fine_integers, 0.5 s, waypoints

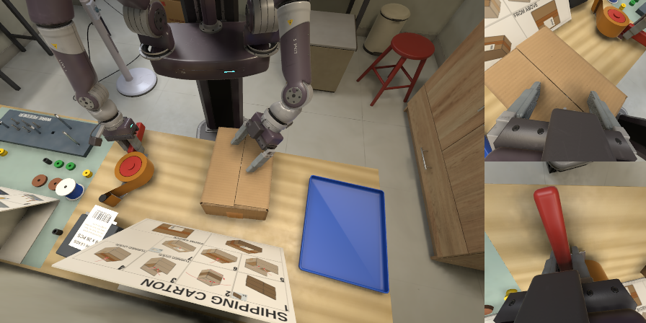R 394 -267 22, 21 16 -96, 4 98 18, 27. L 484 111 124, 27 -58 -77, -91 -41 -1, 94. Base. Camera 813 103 680, -48 0 -88, 3 100 -1
39443,-26748,2178,820,29203,2520,2689,48384,11068,12385,22259,-14423,8113,9366,0,0,0

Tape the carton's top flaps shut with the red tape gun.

39244,-28517,4783,1929,27106,11065,0,48406,11042,11976,22338,-14373,8040,9400,9,21,4
